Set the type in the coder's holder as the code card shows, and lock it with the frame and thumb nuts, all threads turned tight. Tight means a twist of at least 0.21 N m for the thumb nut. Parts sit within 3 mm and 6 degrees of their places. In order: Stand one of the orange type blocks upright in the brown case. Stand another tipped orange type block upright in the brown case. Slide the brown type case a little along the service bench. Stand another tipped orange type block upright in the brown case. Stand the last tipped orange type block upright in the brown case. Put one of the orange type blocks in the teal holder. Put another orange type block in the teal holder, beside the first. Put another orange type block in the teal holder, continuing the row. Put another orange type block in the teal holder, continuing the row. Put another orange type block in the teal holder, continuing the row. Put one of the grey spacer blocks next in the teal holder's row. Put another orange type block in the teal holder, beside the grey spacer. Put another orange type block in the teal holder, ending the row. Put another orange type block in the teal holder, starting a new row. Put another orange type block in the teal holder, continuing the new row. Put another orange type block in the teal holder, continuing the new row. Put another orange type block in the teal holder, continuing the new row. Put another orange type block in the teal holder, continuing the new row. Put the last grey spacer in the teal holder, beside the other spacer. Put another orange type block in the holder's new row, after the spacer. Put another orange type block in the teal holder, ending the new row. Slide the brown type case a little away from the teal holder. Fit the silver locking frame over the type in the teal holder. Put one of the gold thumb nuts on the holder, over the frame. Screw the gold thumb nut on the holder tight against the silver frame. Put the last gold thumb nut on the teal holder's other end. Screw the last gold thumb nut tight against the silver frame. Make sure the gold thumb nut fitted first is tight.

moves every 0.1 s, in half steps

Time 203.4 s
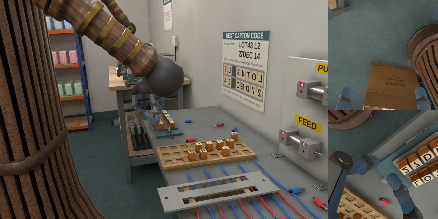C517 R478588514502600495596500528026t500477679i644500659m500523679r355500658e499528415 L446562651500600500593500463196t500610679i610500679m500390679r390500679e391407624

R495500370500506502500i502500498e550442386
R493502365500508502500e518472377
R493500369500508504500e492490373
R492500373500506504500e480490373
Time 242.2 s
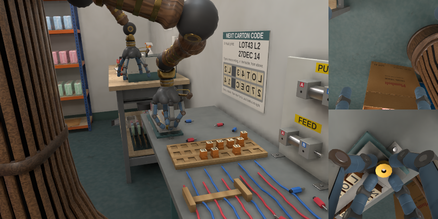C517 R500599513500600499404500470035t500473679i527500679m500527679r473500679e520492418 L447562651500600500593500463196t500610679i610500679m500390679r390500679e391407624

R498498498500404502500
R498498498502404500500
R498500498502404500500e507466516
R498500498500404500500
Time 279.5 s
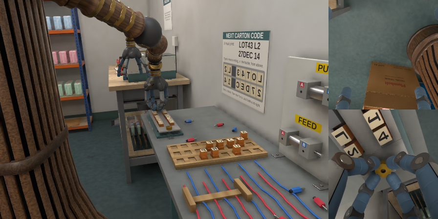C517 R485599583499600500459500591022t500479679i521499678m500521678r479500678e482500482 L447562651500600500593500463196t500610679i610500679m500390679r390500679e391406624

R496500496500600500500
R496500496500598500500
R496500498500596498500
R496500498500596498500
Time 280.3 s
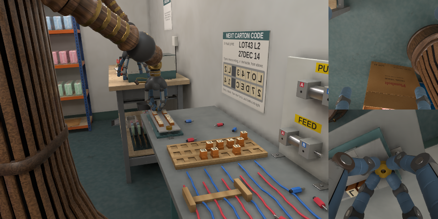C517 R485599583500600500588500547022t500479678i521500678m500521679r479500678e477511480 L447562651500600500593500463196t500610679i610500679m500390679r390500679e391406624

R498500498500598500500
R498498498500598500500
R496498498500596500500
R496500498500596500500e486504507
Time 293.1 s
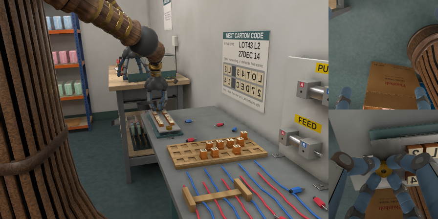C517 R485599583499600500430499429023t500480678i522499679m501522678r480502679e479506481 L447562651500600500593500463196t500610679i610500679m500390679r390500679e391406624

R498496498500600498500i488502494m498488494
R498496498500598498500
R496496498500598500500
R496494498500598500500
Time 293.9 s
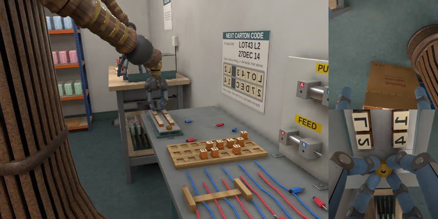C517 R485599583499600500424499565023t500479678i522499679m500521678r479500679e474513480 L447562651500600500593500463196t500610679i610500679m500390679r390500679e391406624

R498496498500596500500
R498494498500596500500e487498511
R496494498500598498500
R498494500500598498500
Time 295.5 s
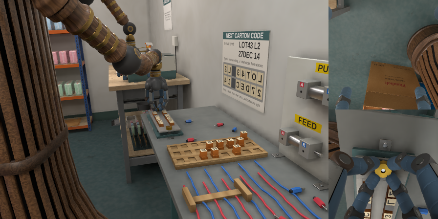C517 R485599583499600500585501447023t500479678i521501678m499521679r479500679e463522481 L447562651500600500593500463196t500610679i610500679m500390679r390500679e391406624

R498496500500598498500
R496496500500596498500e487494513
R498494500500596498500
R498494498500574500500t500503499i495500498m499495498r507499497
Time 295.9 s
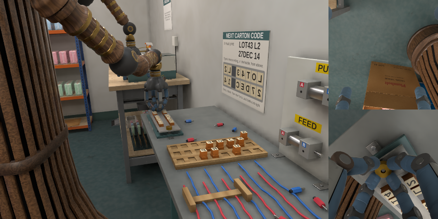C517 R485599583500600500528500404023t500479678i521501678m499521679r479500679e460523481 L447562651500600500593500463196t500610679i610500679m500390679r390500679e391406624

R498494498500534500500t500499500i499500500m499500500r500500501
Ri501500500m500501500r499500500
Rt500498499i501500499m500501499r498500499
R498496498500478500500t500498500i502500499m500502499
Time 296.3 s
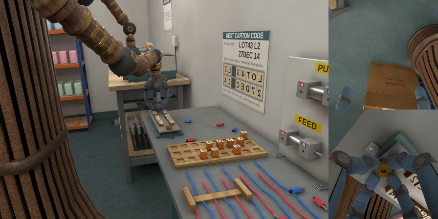C517 R485599583500600500523500403027t500477678i523501678m499523679r477500679e459523482 L447562651500600500593500463196t500610679i610500679m500390679r390500679e391406624

R498498498500438500500t500497500i503500499m500502499r497500499
R498498498502412500500t500499500m500502500r498500500
R498498496502404500500m500502500
R498498496500402500500r498500500
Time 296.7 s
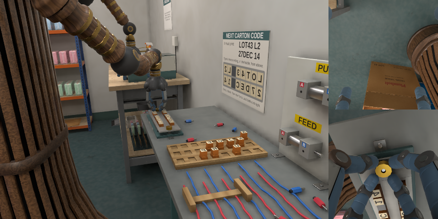C517 R485599583500600500578500437031t500475678i525501678m499526678r475500679e461523481 L447562651500600500593500463196t500610679i610500679m500390679r390500679e391406624

R498498498500402500500t500499501i501499501e518480507
R498498498500404500500t500498501m501501500
R498498496500404500500
R498498496500404500500
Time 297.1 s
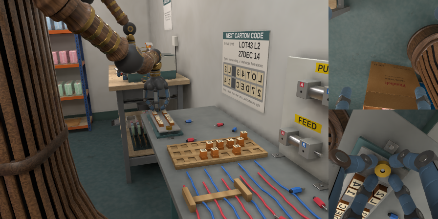C517 R485599583500600500600500507033t500474679i526500679m500527678r473500679e465521480 L447562651500600500593500463196t500610679i610500679m500390679r390500679e391406624

R498498498500404500500
R498498498500404502500
R498498496500404502500e514478507
R498498496500404500500
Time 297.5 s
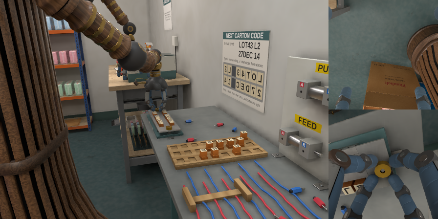C517 R485599583500600500569500573034t500474679i526500679m500527678r473500679e468518480 L447562651500600500593500463196t500610679i610500679m500390679r390500679e391406624

R498496498500404500500
R498496498500402500500
R498496498500402500500
R498498498500404500500
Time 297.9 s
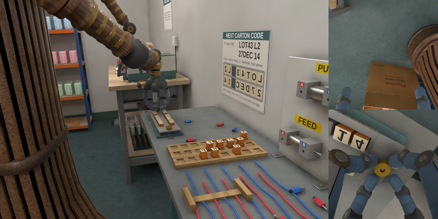C517 R485599584500600500501500600034t500474679i526500679m500527678r473500679e471516480 L447562651500600500593500463196t500610679i610500679m500390679r390500679e391406624

R498498496500404500500
R498498496500404500500e512480509
R498498498500404500500
R498496498500404500500
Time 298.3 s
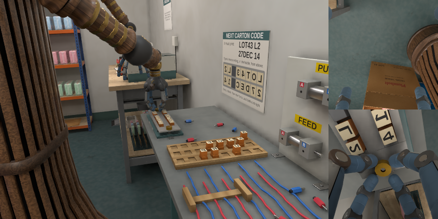C517 R485599584500600500433500574034t500474679i526500679m500527678r473500679e474514480 L447562651500600500593500463196t500610679i610500679m500390679r390500679e391406624

R498496496500404500500
R498498496500404500500
R498498498500402500500
R498496498500402500500
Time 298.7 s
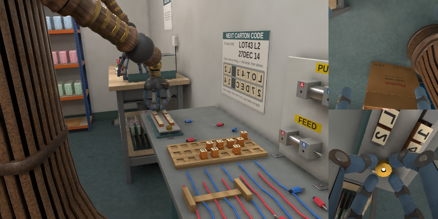C517 R485599583500600500400500508034t500474679i526500679m500527678r473500679e475512480 L447562651500600500593500463196t500610679i610500679m500390679r390500679e391406624

R498496498500404500500e505478510
R498498496500404500500
R498498498500404500500
R496500498500404500500t500501500i499500500r501500500
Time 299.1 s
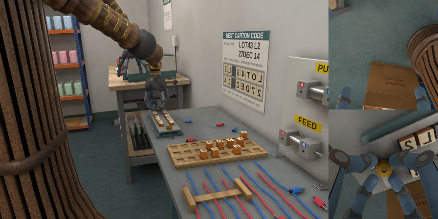C517 R485599584500600500421500439034t500474679i526500679m500527678r473500679e477508481 L447562651500600500593500463196t500610679i610500679m500390679r390500679e391406624

R498498498500404500500t500505500i495500500m500496500r505500500e501480510
R496498498500404500500e513460513
R498496498502418500500t500505500i495500500m500496500r505500500e519452517
R500496496500456502500i500499499m500496500r505500500
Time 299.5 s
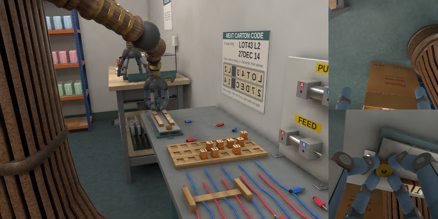C517 R485599583501600500474500403026t500478679i524501680m499524679r477500679e481502482 L447562651500600500593500463196t500610679i610500679m500390679r390500679e391406624

Rt500501500i498499499m500499500r501500500
Rt500503498i493499497m501495497r506500497
Rt500506496i489500495m501491495r509500494
R498498498502516500500i490500496r509500495
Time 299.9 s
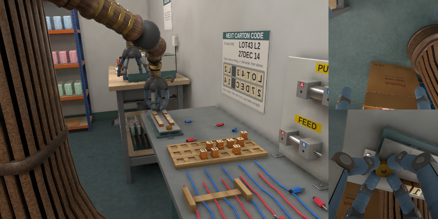C517 R485599583500600500474500403025t500479679i523500679m499523679r479500679e481501482 L447562651500600500593500463196t500610679i610500679m500390679r390500679e391406624

R498496498502554500500e478530501
R498496496500586500500t500506497i490501495m501491495r509500495
R496498496500596500500i489502495m499489495r510499495
R496498498500598498500t500506497i488504494m499489494r511499494
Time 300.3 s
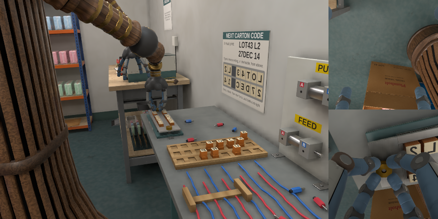C517 R485599583500600501422500438023t500480678i522499679m501523678r479501678e479506480 L447562651500600500593500463196t500610679i610500679m500390679r390500679e391406624

R496498498500598500500
R496498498500596500500m498489495
R496498498500596500500
R496496498500598500500
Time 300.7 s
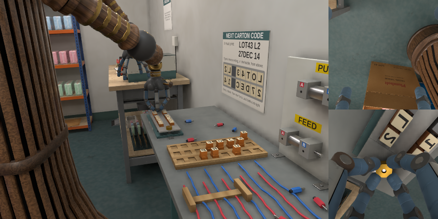C517 R485599583500600501400500507023t500480678i522499679m501522678r480501678e477510480 L447562651500600500593500463196t500610679i610500679m500390679r390500679e391406624

R496496498500598500500i488505494r510498495
R496498498500596500500e487502511
R496498500500596500500
R496496500500598500500
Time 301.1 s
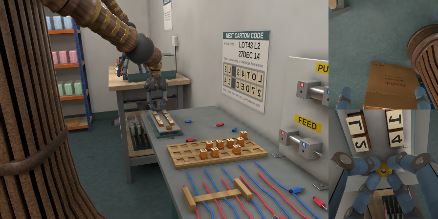C517 R485599583500600500432500573023t500480678i522501679m500522678r480500678e475512480 L447562651500600500593500463196t500610679i610500679m500390679r390500679e391406624

R496496500500598500500
R496498500500596500500
R496498500500596500500
R496496500502596500500e488504509
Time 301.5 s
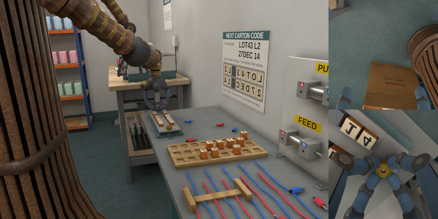C517 R485599583500600500500500600023t500479678i521501679m500521678r479499678e472515480 L447562651500600500593500463196t500610679i610500679m500390679r390500679e391406624

R496496500502598500500
R498498500500598500500
R498498500500596500500
R498496500500596498500i489502495m498490495r511500495
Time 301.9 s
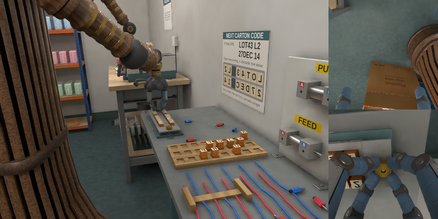C517 R485599583499600500568501573023t500479678i521502679m500521678r479499678e470517480 L446562651500600500593500463196t500610679i610500679m500390679r390500679e391406624

R498496500500596498500e488500507
R498498500502596498500
R498498498502598500500i490501495r512501494
R498496498500598500500
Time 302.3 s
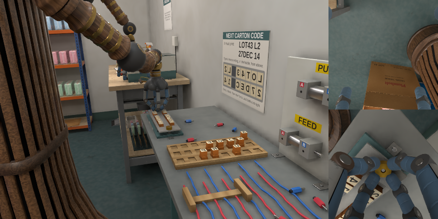C517 R485599583499600500600501507023t500479678i521502679m499521678r479499679e467519480 L447562651500600500593500463196t500610679i610500679m500390679r390500679e391406624

R498498498500596498500
R498498498500596498500
R498496498500598498500e488498509
R498498498500596498500
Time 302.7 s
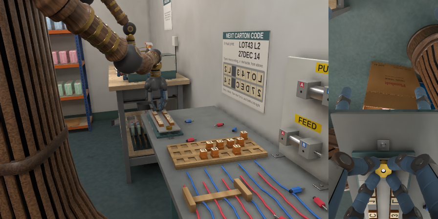C517 R485599583500600500578500438022t500480678i521502679m499522678r479500679e464521481 L446562651500600500593500463196t500610679i610500679m500390679r390500679e391406624

R498498498502596500500i490500494
R498496498502598500500
R498498498500588498500t500504498i493500496m499493496r509500495
R498498498498550498500t500501499i498500499m500498499r503500499
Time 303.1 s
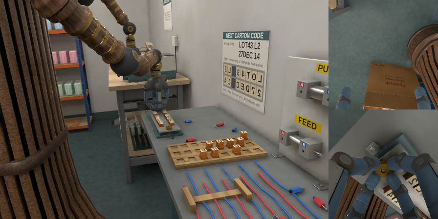C517 R485599583500600500523500403023t500479678i521501678m499522678r479500678e461523481 L447562651500600500593500463196t500610679i610500679m500390679r390500679e391406624

R498496498500516500500t500499500i500501500m500501500r499500500
Rt500499500i501500500r498500500
R498496498500488498500t500498500i502500500m499502500r498500500
R496496498500452498500t500497500i502500500m499502500r498500500
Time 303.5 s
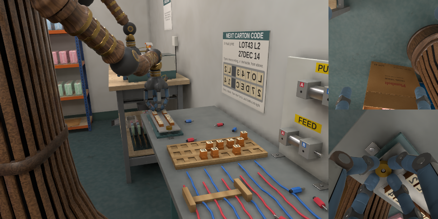C517 R485599583500600500528500404027t500477678i523502679m499524678r476500679e460523481 L447562651500600500593500463196t500610679i610500679m500390679r390500679e391406624

R496496498500416500500i503500500m500503500r498500500
R498498496500402500500i502500500m500502500e520480505
R500498496500400500500
R500498496500402500500t500499500i502499500m501500500r499500500
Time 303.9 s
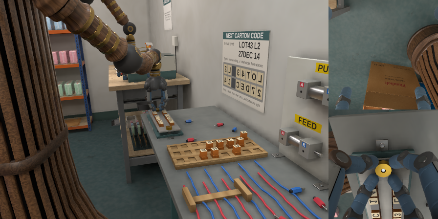C517 R485599583501600500586500448031t500475678i525502679m499526679r475500679e464521481 L447562651500600500593500463196t500610679i610500679m500390679r390500679e391406624

R498498498500404502500r499500500
R498496498500404502500t500498501m501500500r499500500
R498496498500404500500
R498498496500404500500
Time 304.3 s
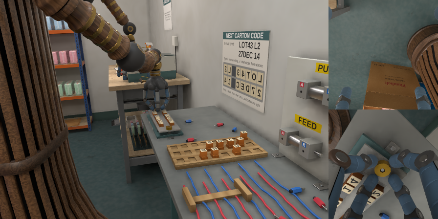C517 R485599583500600500598500520033t500474679i527501679m500526679r474500679e467519480 L447562651500600500593500463196t500610679i610500679m500390679r390500679e391406624

R498498496500404500500e514482507
R498498498500406502500i500499500
R498496498500406502500
R496498496500404500500
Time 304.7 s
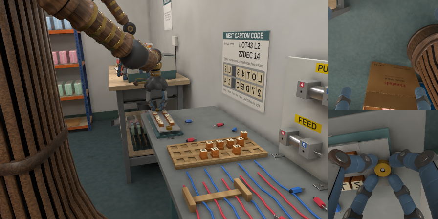C517 R485599583500600500559500581033t500473679i527500679m500526679r474500679e470517480 L447562651500600500593500463196t500610679i610500679m500390679r390500679e391406624

R498498498500404500500
R498498498500404500500
R498496496500406500500e512478509
R498498496500406500500
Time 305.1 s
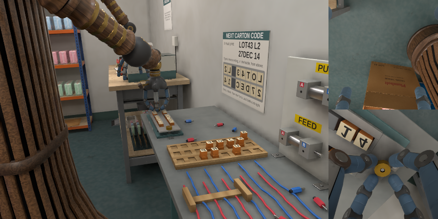C517 R485599583500600500490500599033t500473679i527500679m500526679r474500679e473515480 L447562651500600500593500463196t500610679i610500679m500390679r390500679e391406624

R500496498500404500500
R498498498500404500500
R498498496500404500500
R498498496500404500500
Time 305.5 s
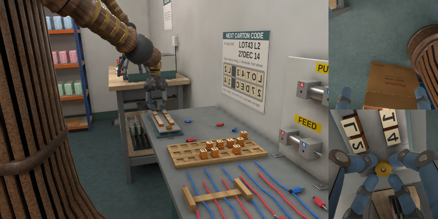C517 R485599583500600500425500566033t500473679i527500679m500526679r474500679e475512480 L447562651500600500593500463196t500610679i610500679m500390679r390500679e391406624

R498496498500406500500
R498498498500406500500e505478512
R498498498500404500500
R498498498500404500500
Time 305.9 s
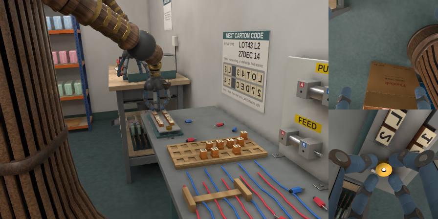C517 R485599583500600500400500499033t500473679i527500679m500526679r474500679e477509480 L447562651500600500593500463196t500610679i610500679m500390679r390500679e391406624

R496498498500404500500
R498498496500406500500
R498500496500434500500
R498504496500474500500
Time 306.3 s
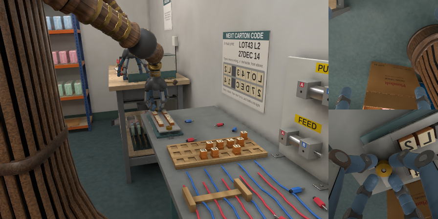C517 R485599583500600500417500445033t500473679i527500679m500526679r474500679e478508481 L447562651500600500593500463196t500610679i610500679m500390679r390500679e391406624

R498504498
hold
hold
Rt500504500i496500500m500497500r504500500
R496498496t500505500i495500500m500496500r505500500
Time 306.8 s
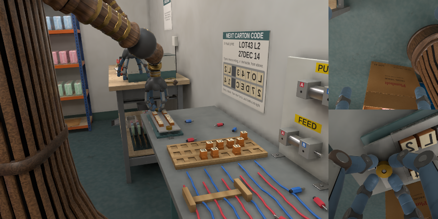C517 R485600583500600500417500444030t500476679i525500679m500525679r475500679e478508481 L447562651500600500593500463196t500610679i610500679m500390679r390500679e391406624

Rt500505500i495500500m500496500r505500500
R498498496500502500500t500505500i495500500m500495500r506500500
R498500496500516500500t500501500i499500500m500499500r501500500
R498500496500534500500t500506496i491500495m500491495r510500494
